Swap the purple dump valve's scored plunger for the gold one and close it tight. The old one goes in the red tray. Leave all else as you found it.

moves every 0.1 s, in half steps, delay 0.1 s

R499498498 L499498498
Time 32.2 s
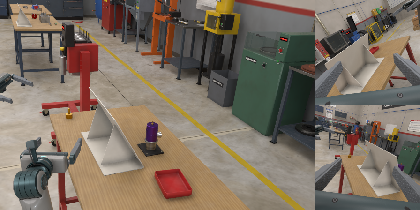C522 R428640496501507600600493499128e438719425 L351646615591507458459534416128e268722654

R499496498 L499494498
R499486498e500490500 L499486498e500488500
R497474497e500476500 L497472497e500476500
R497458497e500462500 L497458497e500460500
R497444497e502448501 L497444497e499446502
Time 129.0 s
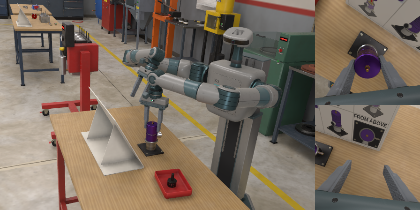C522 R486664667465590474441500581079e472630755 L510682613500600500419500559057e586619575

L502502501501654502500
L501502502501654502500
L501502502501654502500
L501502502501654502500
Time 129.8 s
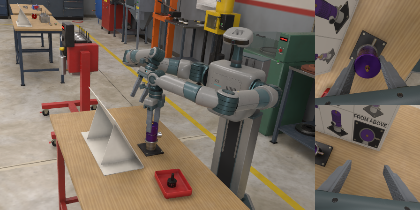C522 R486664667465590474441500581079e472630755 L510682613500600500567500574057e585623574

L501502504500654500500
L503502503500654500500
L503502503500654500500
L503502503500654500500
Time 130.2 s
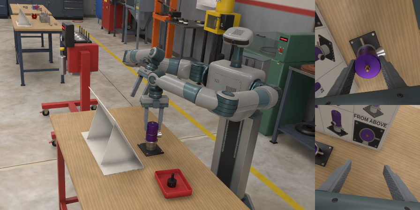C522 R486664667465590474441500581079e472630755 L510682613500600500600500500057e585625574

L503502503500656500500
L503502503500656500500
L503502503500656500500
L503502503500646500500
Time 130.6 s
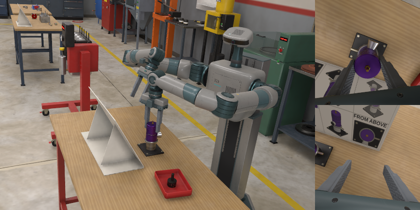C522 R486664667465590474441500581079e472630755 L510682613500600500567500426057e585626574

L503502503500608500500
hold
L503502503500526500500
hold
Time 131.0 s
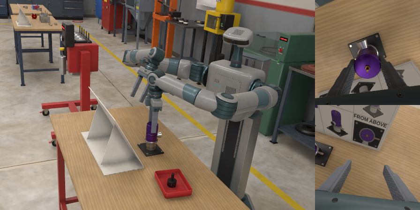C522 R486664667465590474441500581079e472630755 L510682613500600500517500402057e585627574

hold
hold
L502504501500500500515
hold
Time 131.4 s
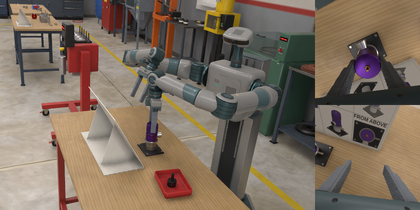C522 R486664667465590474441500581079e472630755 L510682613500600500515500401063e585627574

hold
hold
L504496501500476500500
L504496501500432500500
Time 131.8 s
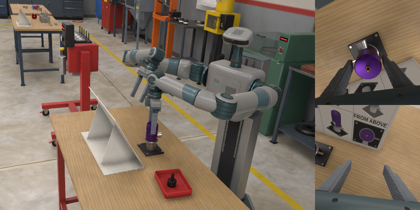C522 R486664667465590474441500581079e472630755 L509683613500600500515500401072e585627574

L504496501500388500500
L504496499500362500500
L504496499500350500500
L502496499500348500500
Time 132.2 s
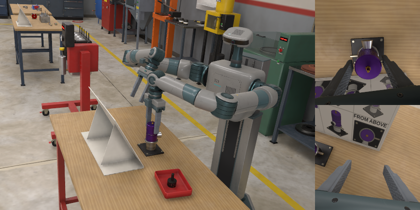C522 R486664667465590474441500581079e472630755 L510682613500600500566500425072e585626574

L502496501500346500500
L502496501500346500500
L502496501500346500500
L504496499500348500500
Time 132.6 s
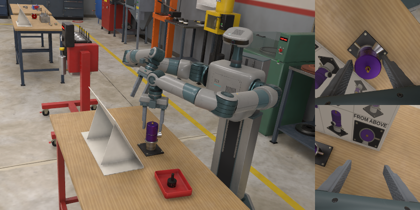C522 R486664667465590474441500581079e472630755 L510682613500600500600500500072e585625574

L504498499501348502500
L504498499501348502500
L504498499500346500500
L502498501500346500500
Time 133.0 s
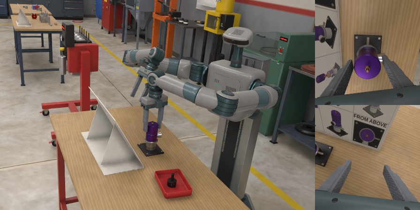C522 R486664667465590474441500581079e472630755 L510682613500600500568500574072e585623574

L502498501500346500500e499484504
L502498501500348500500
L504498499500348500500
L504498499500348500500
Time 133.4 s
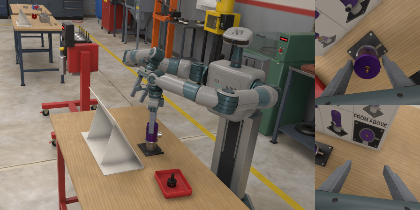C522 R486664667465590474441500581079e472630755 L510682613500600500490500600072e586621575

L502498499500346500500
L502498501500346500500
L502498501500346500500
L502496501500348500500
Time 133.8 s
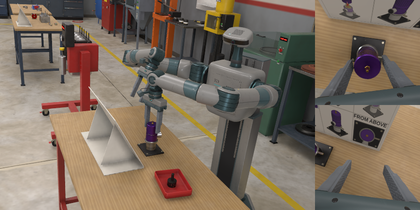C522 R486664667465590474441500581079e472630755 L510682613500600500419500559072e586618575

L504498499500372500500
L504498499500416500500
hold
hold
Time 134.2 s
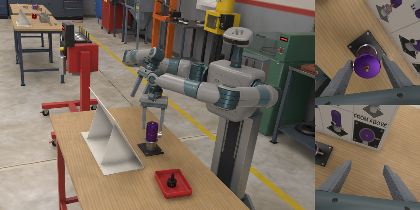C522 R486664667465590474441500581079e472630755 L510682613500600500400500498072e586616575

L502498501500496500460
L502498501500500500460
L502498501501500502460
L502498501500502500490
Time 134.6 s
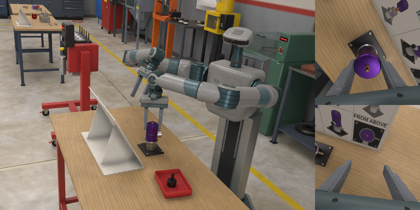C522 R486664667465590474441500581079e472630755 L510682613500600500400500495057e586616575

L502498501500526500490
L502498501501570502490
L502498501501612502500
L502498501501638502500
L502498501501650502500
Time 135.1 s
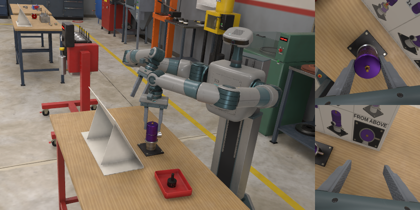C522 R486664667465590474441500581079e472630755 L510682613500600500405500532057e586618575

L502498501501652502500
L502498501501654502500
L502498501501654502500
L502498501501654502500
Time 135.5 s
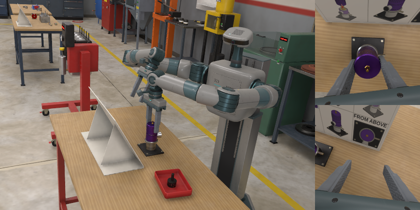C522 R486664667465590474441500581079e472630755 L510682613500600500460500592057e586621575

L502498501501652502500
L502498501501652502500
L501498502501654502500
L501498502501654502500
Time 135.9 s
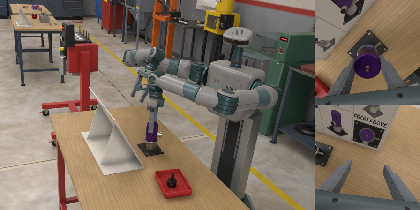C522 R486664667465590474441500581079e472630755 L510682613500600500541500591057e585623574

L502498501500654500500
L502498501500654500500
L502498501500654500500
L502498501500654500500
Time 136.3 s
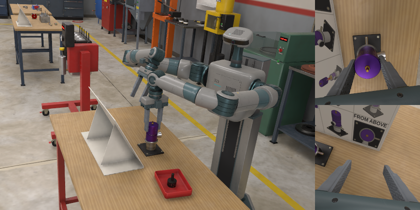C522 R486664667465590474441500581079e472630755 L510682613500600500595500530057e585625574

L502498501500652500500
L502498501500652500500
L502498501500652500500
L502498501500654500500
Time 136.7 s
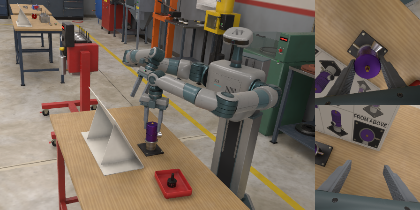C522 R486664667465590474441500581079e472630755 L510682613500600500587500450057e585626574

L502498501500654500500
L502498501500628500500
L502498501500584500500
hold
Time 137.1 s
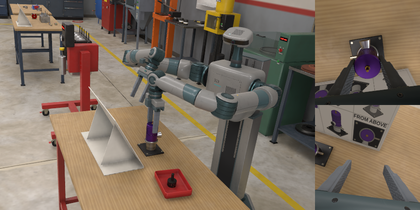C522 R486664667465590474441500581079e472630755 L510682613500600500526500403057e585627574

hold
hold
hold
L502498501500500500515
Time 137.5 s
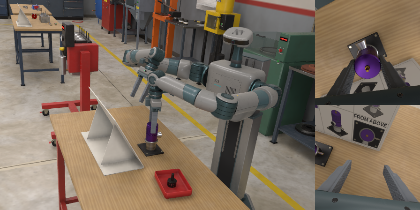C522 R486664667465590474441500581079e472630755 L510682613500600500515500401057e585627574

hold
hold
hold
L504498499500492500500
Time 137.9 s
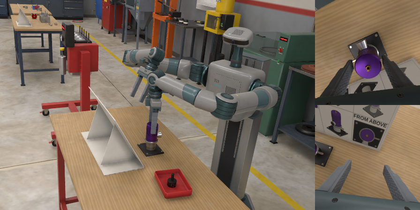C522 R486664667465590474441500581079e472630755 L509682613500600500515500401072e585627574

L504498499500454500500
L504498499500408500500
L504498501500372500500
L504498501500356500500
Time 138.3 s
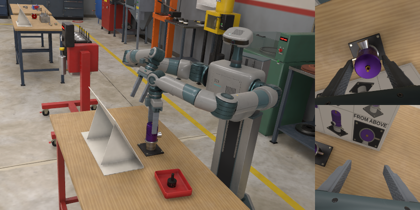C522 R486664667465590474441500581079e472630755 L510682613500600500542500409072e585627574

L502498501500350500500
L502498499500348500500
L502498499500346500500
L504498499501346502500
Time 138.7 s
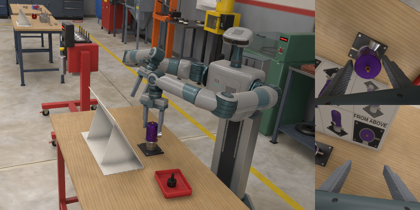C522 R486664667465590474441500581079e472630755 L510682613500600500595500468072e585625574

L504498501501346502500
L504498501501346502500
L502498501502348499500
L502498499502348499500
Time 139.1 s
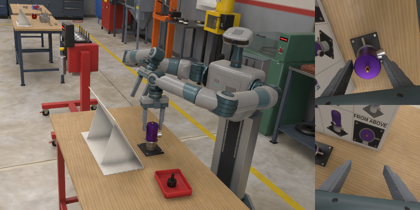C522 R486664667465590474441500581079e472630755 L510682613500600500587500550072e585624574

L502498499500348500500
L502496499500346500500
L504496501500346500500
L504498501500346500500e502484501
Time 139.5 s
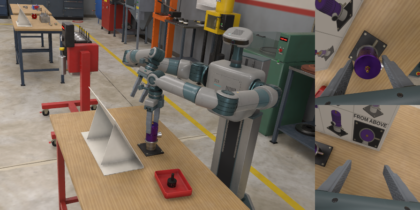C522 R486664667465590474441500581079e472630755 L509682613500600500521500598072e585623574

L504498501500348500500
L502498499500348500500
L502496499500348500500
L502498499500346500500
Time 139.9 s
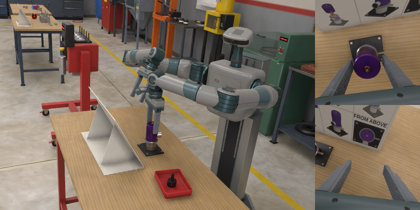C522 R486664667465590474441500581079e472630755 L510682613500600500442500581072e586620575

L502498501500346500500
L504498501500354500500
L504498501500394500500
L504498499500440500500
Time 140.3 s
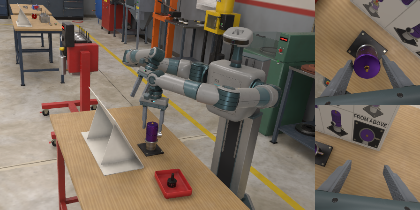C522 R486664667465590474441500581079e472630755 L510682613500600500401500513072e586617575

L502498499500476500500
L502498499500492500460
L502498501500498500460
L504498501500500500460
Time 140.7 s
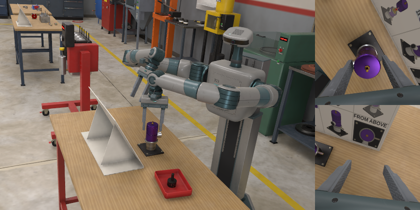C522 R486664667465590474441500581079e472630755 L510682613500600500400500495057e586617575

L502498501500500500490
L502498501501508502490
L502498501501546502490
L502498501500592500500
L502498501501630502500
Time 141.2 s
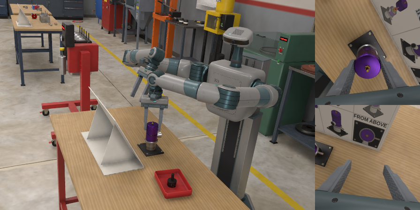C522 R486664667465590474441500581079e472630755 L510682613500600500400500506057e586617575

L502498501501646502500
L502498501501652502500
L502498501501652502500
L502498501501654502500
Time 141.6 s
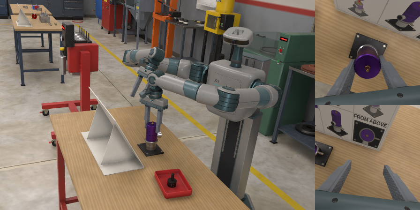C522 R486664667465590474441500581079e472630755 L510682613500600500433500575057e586620574

L502498501501654502500
L502498501501654502500
L502498501501652502500
L502498501500652500500
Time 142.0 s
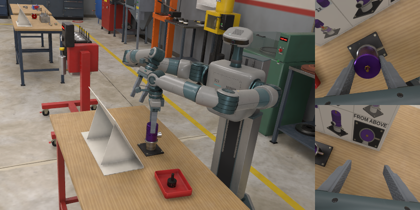C522 R486664667465590474441500581079e472630755 L510682613500600500511500599057e585622574

L502498501500654500500
L502498501500654500500
L502498501500654500500
L502498501500654500500
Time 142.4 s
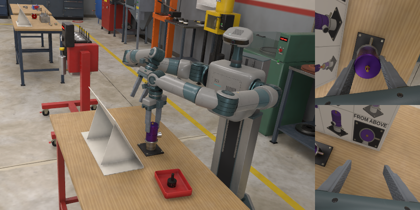C522 R486664667465590474441500581079e472630755 L510682613500600500581500558057e585624574

L502498501500654500500
L502498501500652500500
L502498501500652500500
L502498501500652500500
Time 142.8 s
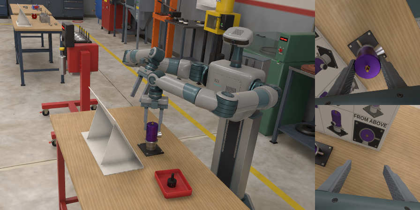C522 R486664667465590474441500581079e472630755 L510682613500600500598500479057e585626574

L502498501500654500500
L502498501500654500500
L502498501500646500500
L502498501500606500500
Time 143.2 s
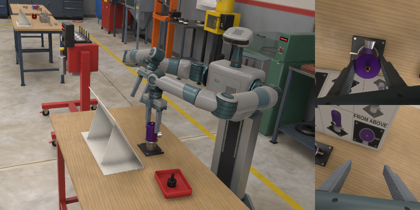C522 R486664667465590474441500581079e472630755 L510682613500600500550500413057e585627574

L502498501500562500500
hold
hold
hold
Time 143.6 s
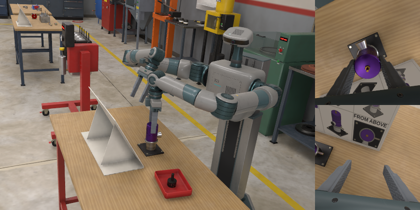C522 R486664667465590474441500581079e472630755 L510682613500600500515500401057e585627574

hold
L502498501500500500515
hold
hold
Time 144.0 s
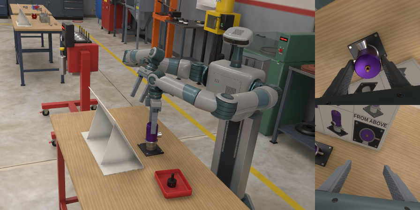C522 R486664667465590474441500581079e472630755 L510682613500600500515500401072e585627574

hold
L504498499500474500500
L504498499500432500500
L504498499500388500500
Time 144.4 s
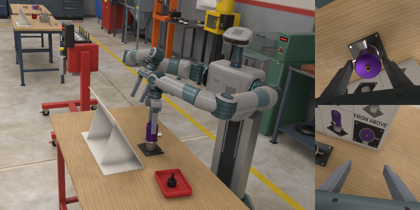C522 R486664667465590474441500581079e472630755 L510682613500600500526500403072e585627574

L504498501500364500500
L502498501500354500500
L502498501500350500500
L502498499500348500500
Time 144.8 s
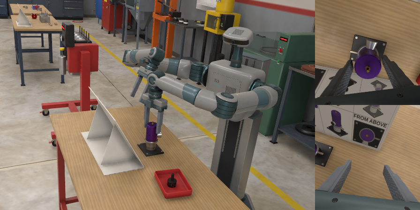C522 R486664667465590474441500581079e472630755 L510682613500600500585500448072e585626574

L504498499500348500500
L504498499501350502500
L504498499501350502500
L504498501501350502500
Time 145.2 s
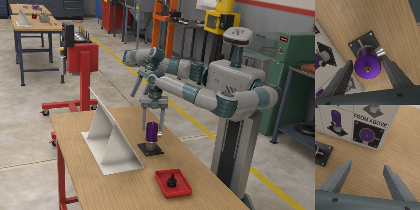C522 R486664667465590474441500581079e472630755 L510682613500600500596500528072e585625574

L502498501500348500500
L502498501500348500500
L502498501500348500500
L502496501500350500500
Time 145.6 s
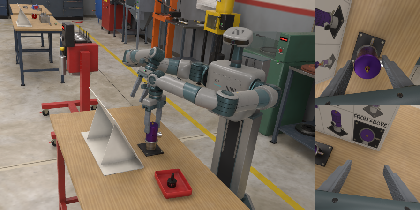C522 R486664667465590474441500581079e472630755 L510683613500600500544500590072e585623574

L504496499500350500500
L504498499500350500500
L504498499501348502500e501484502
L502498499501348502500
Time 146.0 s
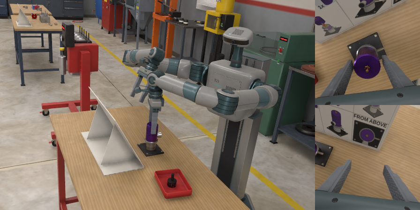C522 R486664667465590474441500581079e472630755 L510682613500600500464500593072e585622574

L502498501501348502500
L502498501500350500500
L502498501500350500500
L502498501502350499500
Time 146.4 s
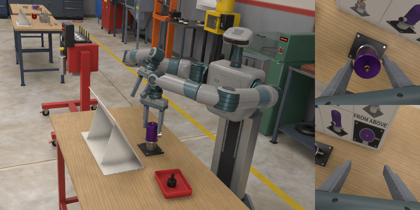C522 R486664667465590474441500581079e472630755 L510682613500600500407500537072e586619575

L504498499500350500500
L504498499500374500500
L504496499500418500500
hold
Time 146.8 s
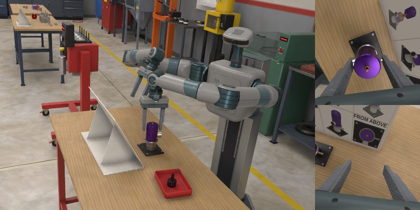C522 R486664667465590474441500581079e472630755 L510682613500600500405500467072e586616575

L504498501500486500500
L502498499500496500460
L502498499500498500460
L502498499500500500460
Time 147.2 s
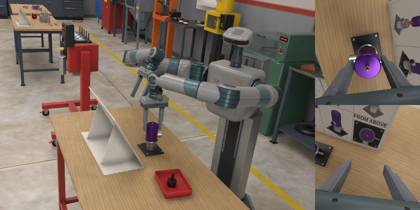C522 R486664667465590474441500581079e472630755 L510682613500600500408500461057e586616575

L502498501500500500490
L502498501500526500490
L502498501500570500490
L502498501500612500500
L502498499500638500500
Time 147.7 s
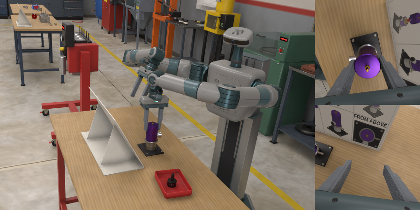C522 R486664667465590474441500581079e472630755 L510682613500600500402500480057e586617575

L502498499500648500500
L502498499500652500500
L502498499500654500500
L502498499500654500500
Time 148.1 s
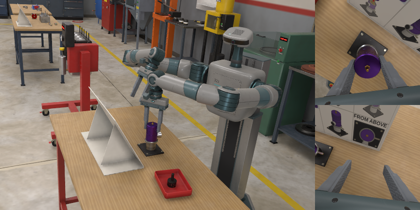C522 R486664667465590474441500581079e472630755 L510682613500600500417500556057e586620574

L502498499500654500500
L502498499500654500500
L501498502500652500500
L501498502500652500500
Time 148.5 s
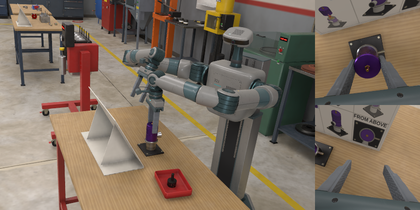C522 R486664667465590474441500581079e472630755 L510682613500600500487500599057e586622574

L501498502500652500500
L501498502500654500500
L501498502501654502500
L501498502501654502500
